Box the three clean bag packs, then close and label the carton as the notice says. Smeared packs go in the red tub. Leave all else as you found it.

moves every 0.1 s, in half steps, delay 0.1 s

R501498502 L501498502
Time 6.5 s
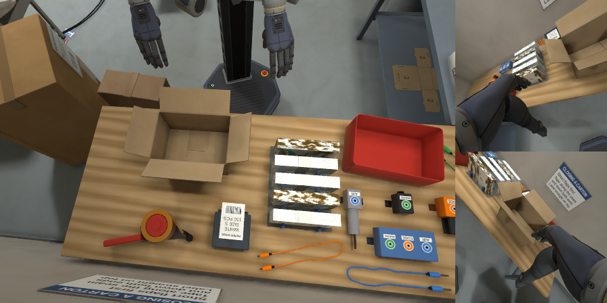C571 R437662394500600500522500402096t515488623i521606624m504606625r487607622l472604602e457670455 L524666383500600500478500598096t515512623i521394624m504394625r487393622l472396602e546666460

hold
L499496498498500501500
L495492489498502504500
L491484481496504505500e506494478
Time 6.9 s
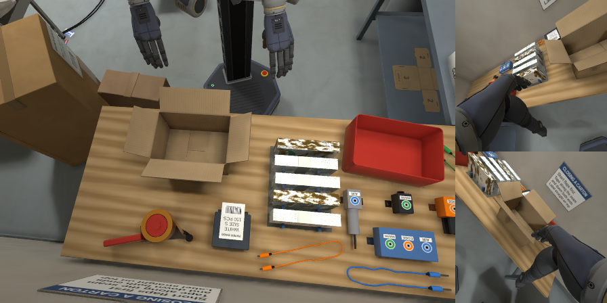C571 R437662394500600500522500402096t515488623i521606624m504606625r487607622l472604602e457670455 L524666382500600500479500598096t515512623i521394624m504394625r487393622l472396602e546666460

L490478473495506506500e512492469
L490474465494506509500e513490463
L492470459493506510500e517488458
L497466455491508509500e525484452
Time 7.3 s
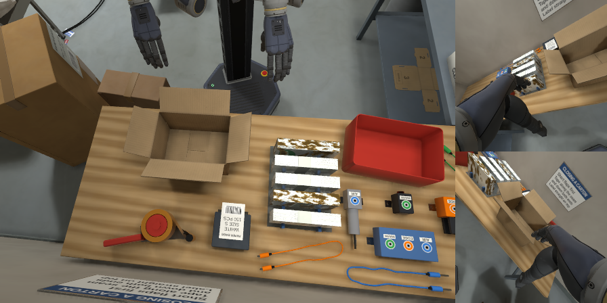C571 R437662394500600500522500402096t515488623i521606624m504606625r487607622l472604602e457670455 L521661375494600496483503598096t515512623i521394624m504394625r487393622l472396602e548664453

L504462450490508507500e534480448
L512464449491506504500e544476448
L522466449492506503500e554474451
L535470453494506502500e563470454
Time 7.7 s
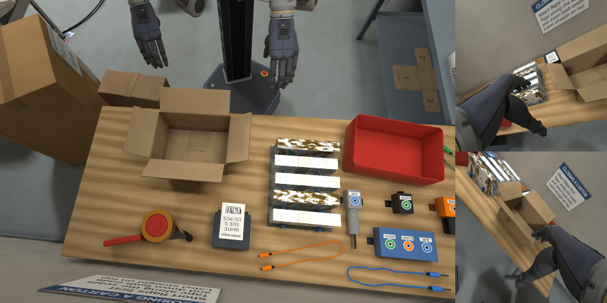C571 R437662394500600500522500402096t515488623i521606624m504606625r487607622l472604602e457670455 L522653363489599490488508599096t515512623i521394624m504394625r487393622l472396602e555660442

L546478454494504499500e572468460
L558486458498502497500e578466468
L569494465501500494500e581464476
L576500472504496495500e583462485
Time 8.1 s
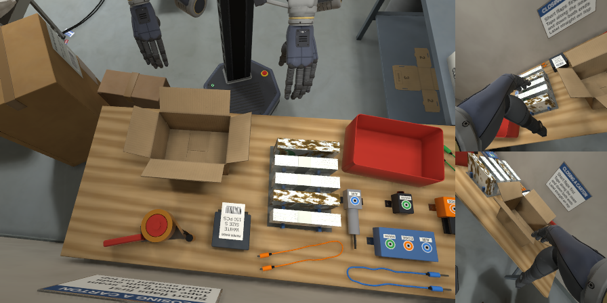C571 R437662394500600500522500402096t515488623i521606624m504606625r487607622l472604602e457670455 L535650352492599489491510599096t515512623i521394624m504394625r487393622l472396602e575651432

L584508479505494494500e582462495
L587514487507494493500e578464502
R501500504 L584516493508492494500e570466508
L580516498509490496500e561468510
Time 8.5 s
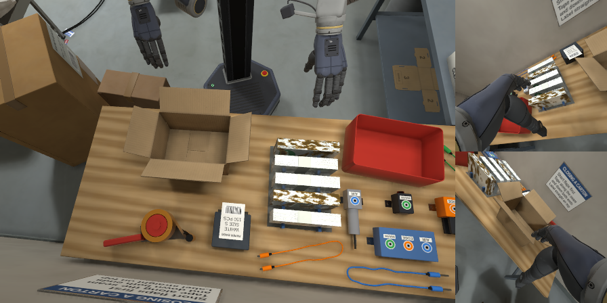C571 R437662394500600500522500402096t515488623i521606624m504606625r487607622l472604602e457670455 L551652348496600493487506599096t515512623i521394624m504394625r487393622l472396602e588645431

L571516503509492496500e551472512
L558514505508494497500e541478512
L544510505505494496500e530484510
L526506506e517490507
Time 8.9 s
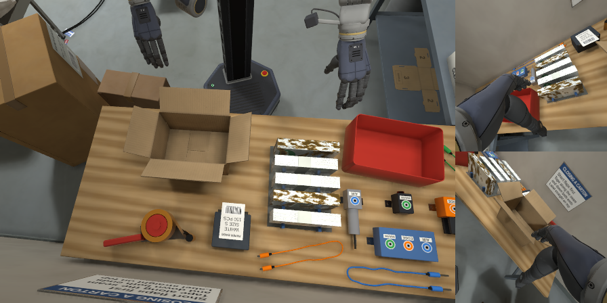C571 R438662394500600500522500402096t515488623i521606624m504606625r487607622l472604602e457670455 L566656348499600499481500598096t515512623i521394624m504394625r487393622l472396602e600638434

L511502505502498499500
hold
hold
hold
hold
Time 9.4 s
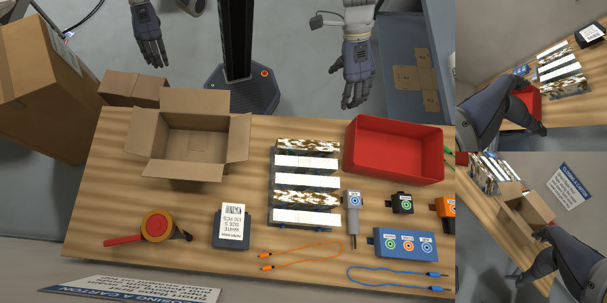C571 R437662394500600500522500402096t515488623i521606624m504606625r487607622l472604602e457670455 L569656349500600501480500598096t515512623i521394624m504394625r487393622l472396602e602637435

hold
L500498503
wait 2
L500498503
R500496497497498500500
R504488485493496497500 L500498503
R506480471490494497500
R507470458485490496500e478498466
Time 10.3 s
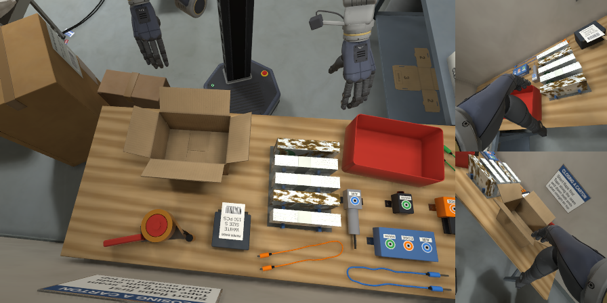C571 R438661393501600498523498403096t515488623i521606624m504606625r487607622l472604602e457670454 L569656349500600500480500598096t515512623i521394624m504394625r487393622l472396602e602637435

R508460447481486494500e469494461
R508452443479484495500e462492454
R508442440478480496500e451488449
R508436440477478499500e440482447
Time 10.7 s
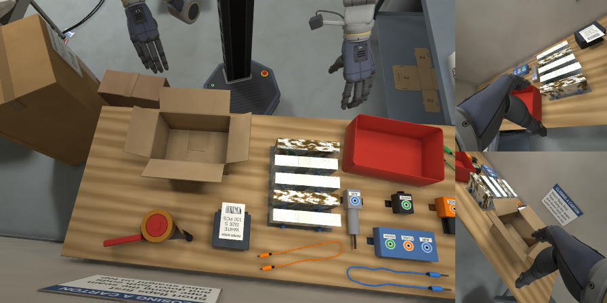C571 R440652381505599485532485407096t515488623i521606624m504606625r487607622l472604602e450669445 L569656349500600500480500598096t515512623i521394624m504394625r487393622l472396602e602637435

R506432444480476500500e429476450
R505432452484476502500e421466456
R499438461488476504500e414460466
R495446469492478506500e408454475
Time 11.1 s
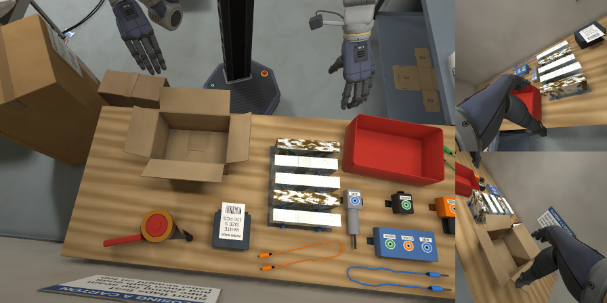C571 R442638367508596473548472417096t515488623i521606624m504606625r487607622l472604602e435663434 L569656349500600500480500598096t515512623i521394624m504394625r487393622l472396602e602637435

R489456478499482508500e405446488
R483468487506484508500e406438499
R476480495511488509500e411436510
R470490502516494508500e417434518
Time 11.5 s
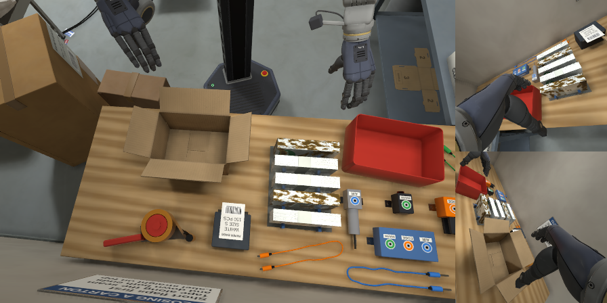C571 R439628362507596474562475425096t515488623i521606624m504606625r487607622l472604602e414651431 L568656349500600500480500598096t515512623i521394624m504394625r487393622l472396602e602637435

R466496507517498507500e426434527
R464500511518500504500e436436531
R462504515520504503500e447442533
R465506516517506503500e460448529
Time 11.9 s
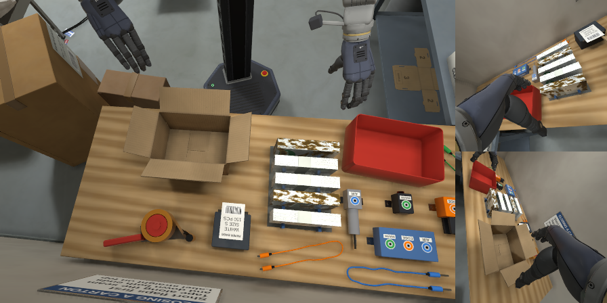C571 R431628363502599487565489425096t515488623i521606624m504606625r487607622l472604602e397636436 L568656349500600501480500598096t515512623i521394624m504394625r487393622l472396602e602637435

R469506515514506502500e469456525
R477506512511506502500e479466518
R484502509508504501500e487478512
R495500506e494490505
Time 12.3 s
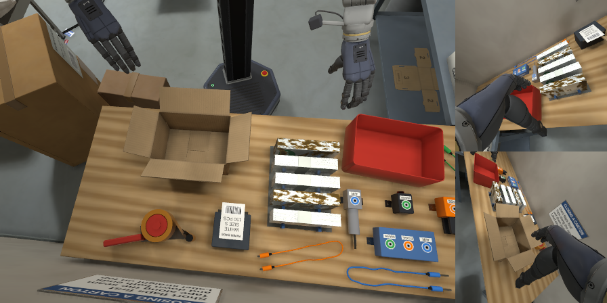C571 R424630366500600499561499421096t515488623i521606624m504606625r487607622l472604602e389626443 L568656349500600501480500598096t515512623i521394624m504394625r487393622l472396602e602637435

hold
R502498503
hold
hold
hold
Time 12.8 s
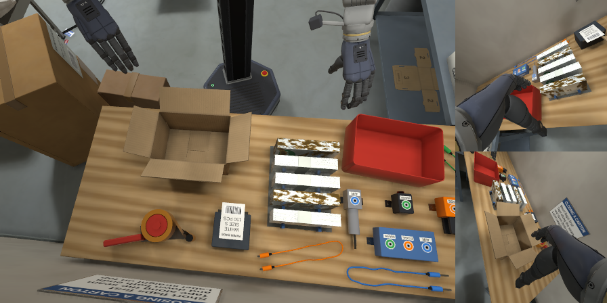C571 R423630366500600500561500421096t515488623i521606624m504606625r487607622l472604602e389625443 L568656349500600501480500598096t515512623i521394624m504394625r487393622l472396602e602637435

hold
R504498505
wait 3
B503499496
R502498503 B512496486
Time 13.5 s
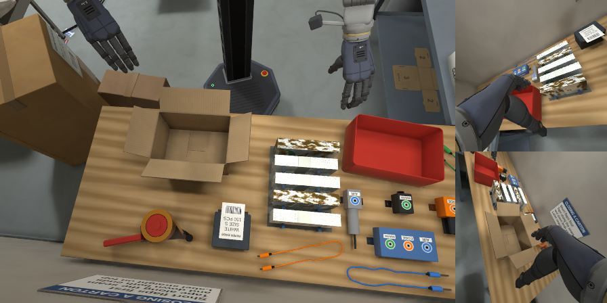C571 R423629367500600500561500421096t515488623i521606624m504606625r487607622l472604602e389626443 L568656349500600500480500598096t515512623i521394624m504394625r487393622l472396602e602637434

B524492472
B535488459
B542486450
B545484446
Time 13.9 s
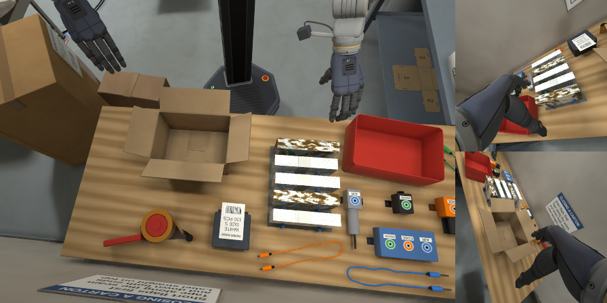C571 R414629365500600500555500416096t515488623i521606624m504606625r487607622l472604602e385625442 L557656336500600500488500599096t515512623i521394624m504394625r487393622l472396602e597637418

B544484447
B539486452
B531490462
B520493475
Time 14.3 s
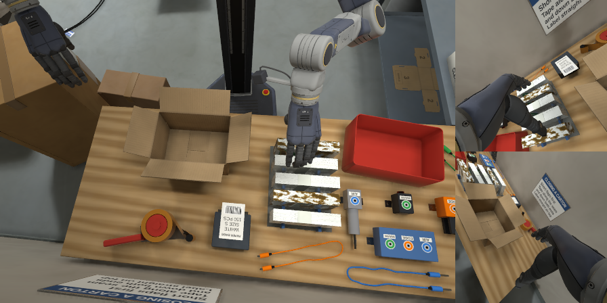C571 R391630358500600501541501409096t515488623i521606624m504606625r487607622l472604602e376626442 L528657307501600501504499600096t515512623i521394624m504394625r487393622l472396602e581637384

hold
hold
hold
hold
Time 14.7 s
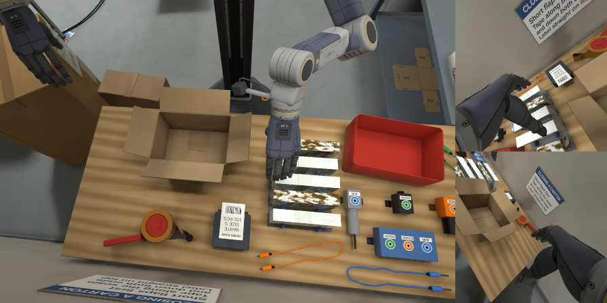C571 R385630359500600500537500407096t515488623i521606624m504606625r487607622l472604602e373626443 L519656302501600501508499600096t515512623i521394624m504394625r487393622l472396602e576637375

hold
hold
hold
hold
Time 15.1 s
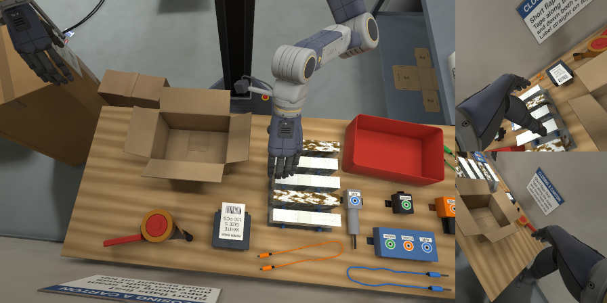C571 R385630359500600500537500407096t515488623i521606624m504606625r487607622l472604602e373626442 L520656302500600501508499600096t515512623i521394624m504394625r487393622l472396602e576637375

hold
hold
hold
R502508499e499508496 L500510500e499508498
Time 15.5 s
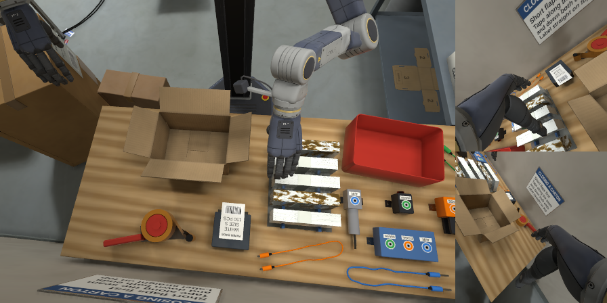C571 R385629359500600500537500407096t515488623i521606624m504606625r487607622l472604602e373626443 L520656302500600500508500600096t515512623i521394624m504394625r487393622l472396602e576637375

R502524499e499524496 L500524500e499524498
R501540502e500538497 L501538502e499538498
R502548503e503548500 L502548503e498546501
R502548503e503548500 L502550503e500546503
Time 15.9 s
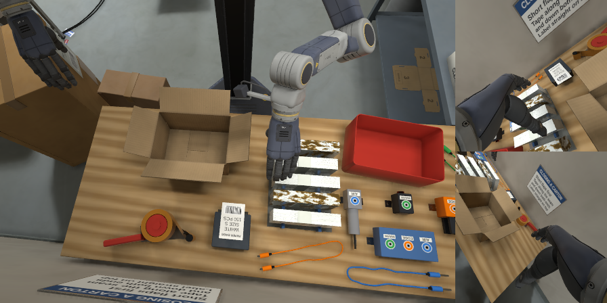C571 R385635359500600500537500407096t515488623i521606624m504606625r487607622l472604602e374631442 L519661302500600500508499600096t515512623i521394624m504394625r487393622l472396602e576642375

R502542503e502542499 L502542503e498542501
R502536503e499536498 L504536502e499538498
R502536503e499538498 L503538500e499538498
R501534502e498536497 L503534500e500536497
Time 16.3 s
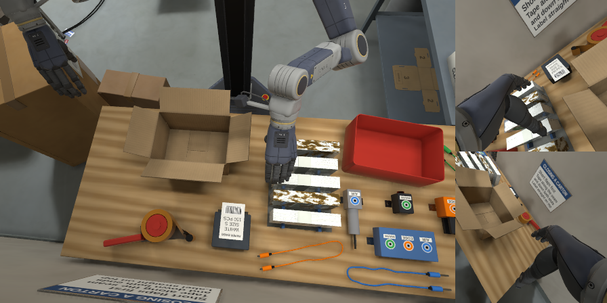C571 R385646359500600500537500407096t515488623i521606624m504606625r487607622l472604602e374643443 L520673302500600500508500600096t515512623i521394624m504394625r487393622l472396602e576654376

R501520502e495526494 L502522503e500528493
hold
hold
hold
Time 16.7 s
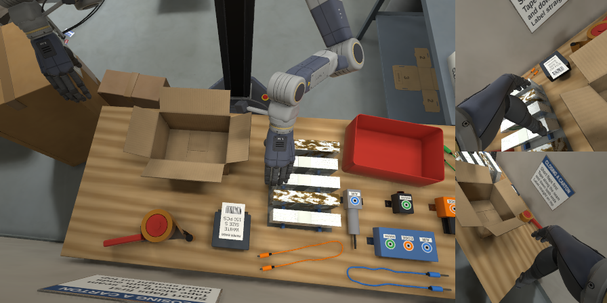C571 R385650359500600500537500407096t515488623i521606624m504606625r487607622l472604602e373646442 L520677302500600501508499600096t515512623i521394624m504394625r487393622l472396602e576658375

L501500502
hold
L506502495t500493501i500507501m500508500r500508500l500505503
L517506483t500489501i500512501m500512500r500512500l500509505
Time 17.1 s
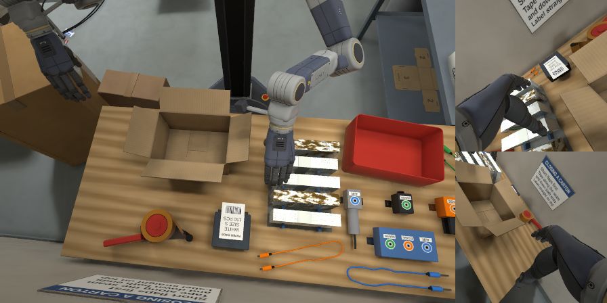C571 R385650359500600500537500407096t515488623i521606624m504606625r487607622l472604602e373646442 L520677302500600500508500600096t515512623i521395624m504394625r487393622l472396602e576658375

L530510466t500488501i500513501m500512500r500512500l501509504
L541514448t500488500i500511500m500512500r500512500l501510504
L549518435498502501500t500488500i500511500m500512500r500512500l500508503
L553522430t500496500i500499500m500503500r500506500l500507502
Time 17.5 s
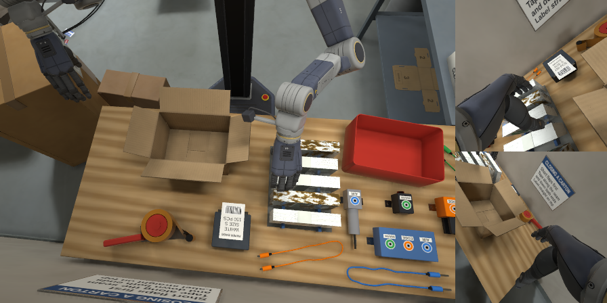C571 R385650359500600500537500407096t515488623i521606624m504606625r487607622l472604602e373646442 L525679294500600501508499600074t515498624i521410626m504408625r488408622l473407607e577657374

L556522427t500492500i500503500m500502500r500506500l500506501
L556522427t500498500m500503500r500502500l500502500
L554524428t500496500i500503500m500505500r500503500l500503500
L551524431497502500500t500498500i500504500m500504500r500502500e482464471
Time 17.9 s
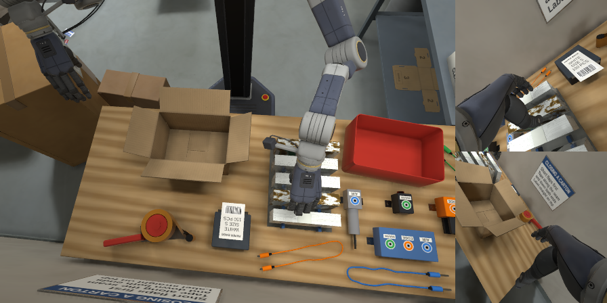C571 R385650359500600500537500407096t515488623i521606624m504606625r487607622l472604602e373646442 L537684278500600501509499600059t515489624i521415626m504415625r488417622l472415610e575652371

L542526445t500490499i500505499
L528530467t500499500i500501500m500501500
L512530486i500501500m500501500
L503520498
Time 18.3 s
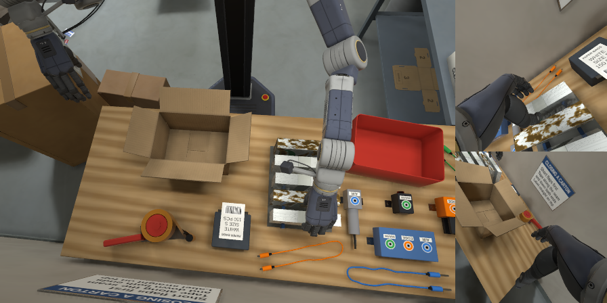C571 R385650359500600500537500407096t515488623i521606624m504606625r487607622l472604602e373646443 L546691266500600500510500600049t515483624i521419625m504418625r488419622l473417610e572647366

L501510502i500501500
L502504503500500500500
hold
hold
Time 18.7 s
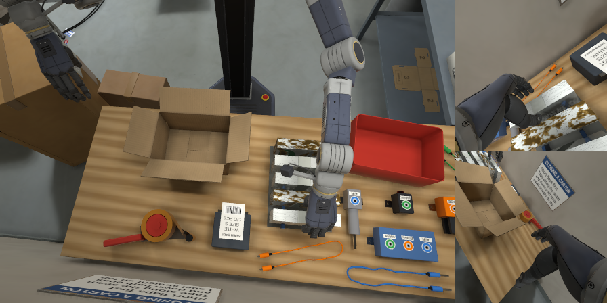C571 R385650359500600500537500407096t515488623i521606624m504606625r487607622l472604602e373646443 L546694265500600500510500599052t515487624i521419625m504419625r488419622l473417610e571648366

L501498502
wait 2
L508512501t500495500i500505500m500505500r500505500l500503500
L513524501
L511528502t500495500i500505500m500505500r500505500l500503500
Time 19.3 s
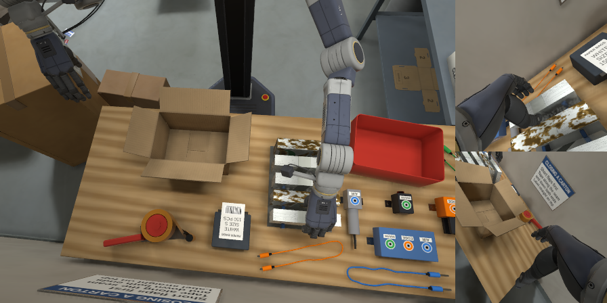C571 R385650359500600500537500407096t515488623i521606624m504606625r487607622l472604602e373646443 L547695265500600500510500599050t515486624i521420625m504420625r488420622l473418610e570648366

L505524504500498500500t500496500i500505500m500505500r500505500l500503500
L502518503t500496500i500505500m500505500r500505500l500503500
L501512502t500496500i500505500m500505500r500505500l500503500
Lt500496500i500506500m500505500r500505500l500503500
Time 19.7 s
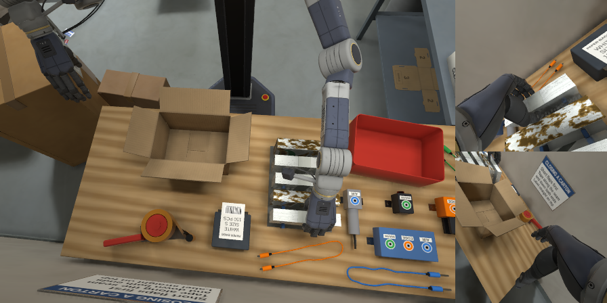C571 R385650359500600500537500407096t515488623i521606624m504606625r487607622l472604602e373646443 L548700265500600500509500600038t515480625i521427626m504427625r488427622l472422610e570649367

Lt500496500i500506500m500505500r500505500l500503500
Lt500497499i500502499m500501499r500506500l500508500
Lt501489498i500503499m500501499r500501500l500508500
Lt501482496i500506498m500502499r500502499
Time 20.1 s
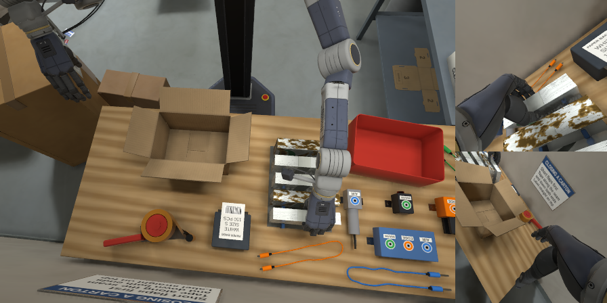C571 R385650359500600500537500407096t515488623i521606624m504606625r487607622l472604602e373646443 L548701264500600500509500600032t515479625i521432626m504431626r488432622l472427610e569649367

L502496503t501482496i500508498m500503499r500503499
L502478503t500483496i500510498m500506499l500503500
L500456503t500485496
L500432503i499511497
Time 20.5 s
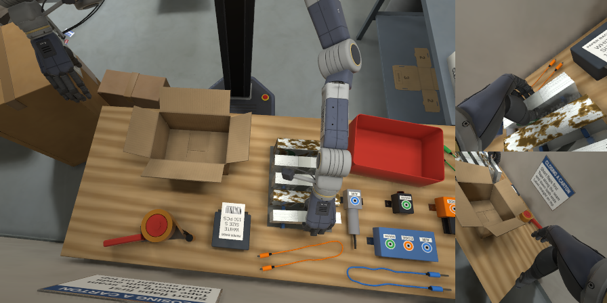C571 R385650359500600500537500407096t515488623i521606624m504606625r487607622l472604602e373646443 L548698265500600500509500600027t516474624i521432625m504432625r487433622l472434610e570649367

L499416506t500485496r500503499
L496406508e515464489
L489400513e513460488
L478400521e509464489
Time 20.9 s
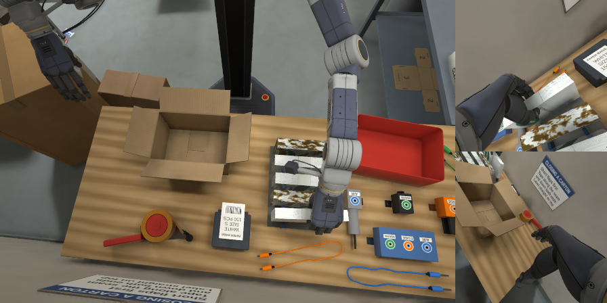C571 R385650359500600500537500407096t515488623i521606624m504606625r487607622l472604602e373646443 L547683265500600500509500600025t516474624i520433625m504433625r487434621l472435610e573644365

L466406532503500500500e505466489
L450422546
L437436556504500499500
L430446561
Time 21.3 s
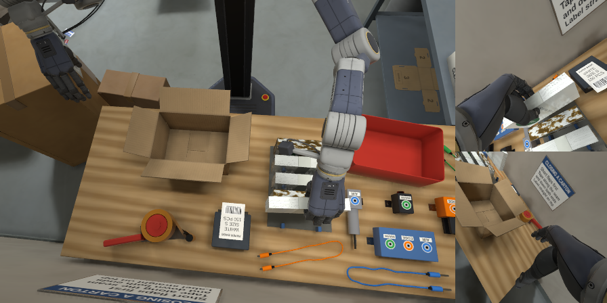C571 R385650359500600500537500407096t515488623i521606624m504606625r487607622l472604602e373646443 L540663272500600501509499600025t516474624i520433625m504433625r487434621l472435610e575638364

L427452563506502501500
L425456564
L425460564504500499500t499486496i500508498
L425468567504500499500e472484486
